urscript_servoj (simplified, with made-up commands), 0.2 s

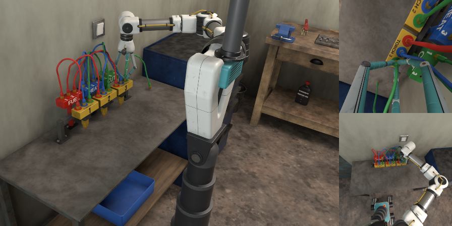R joints 81 57 -87 94 84 -85 39, 600 -383 168, 2 0 -100, 100 -5 2, 7, tips 0 -7 197, 10 6 196, -8 7 198. Torso joints 439. Base. Camera -290 876 929, 38 -76 -53, -87 -49 8
servoj([1.4112, 1.0013, -1.5194, 1.6387, 1.4585, -1.4816, 0.6876])
rq_move(245)
set_thumb([0.000, -0.007, 0.197])
set_index([0.010, 0.006, 0.196])
set_middle([-0.008, 0.007, 0.198])
set_torso([0.439])
set_base([0.000, 0.000, 0.0000])

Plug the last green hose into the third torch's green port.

servoj([1.4094, 0.9954, -1.5191, 1.6327, 1.4686, -1.4849, 0.6777])
rq_move(188)
set_thumb([0.000, 0.023, 0.183])
set_index([-0.024, -0.013, 0.178])
set_middle([0.033, -0.019, 0.173])
